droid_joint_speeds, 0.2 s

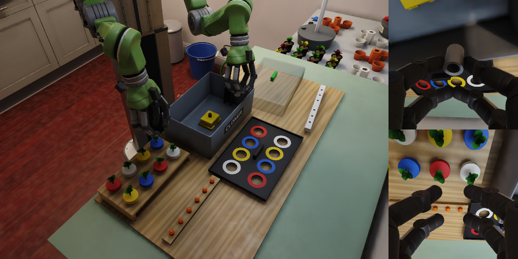R joints 6 -13 95 26 145 122 14, 561 -215 200, 18 11 -98, -49 87 0, 23, tips 18 -19 147, 18 20 147, -18 19 146, -18 -19 146. L joints -7 -15 49 91 138 130 57, 520 123 164, 35 -13 -93, -6 99 -16, 15, tips 18 16 146, 18 -15 146, -18 -6 143, -18 6 142. Torso joints 798. Base. Camera 1131 -403 774, -62 34 -71, 51 86 -3

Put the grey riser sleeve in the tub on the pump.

[0.00, 0.00, 0.00, 0.00, 0.00, 0.00, 0.00, 0.81, 0.000, 0.000, 0.000, 0.000, 0.000, 0.000, 0.000, 0.000, 0.000, 0.000, 0.000, 0.000, -0.48, -0.09, -0.29, 0.16, 0.23, -0.39, 0.22, 1.00, 0.000, 0.000, 0.000, 0.000, 0.000, 0.000, 0.000, 0.000, 0.000, 0.000, 0.000, 0.000, 0.000, 0.000, 0.000, 0.00]
